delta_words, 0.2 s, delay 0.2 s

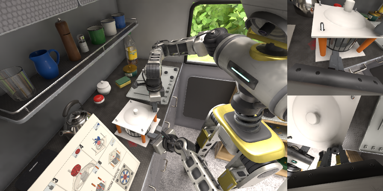R 13 522 499, 0 100 0, -5 0 100, 23. L -17 611 401, -61 50 61, 71 1 70, 0. Base. Camera 1491, -5 66 75, 100 8 0

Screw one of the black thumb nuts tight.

R left 1 down 1 cw 1 open 13 L right 1 down 12 near 3 tipnear 1 tipright 1 B500500500
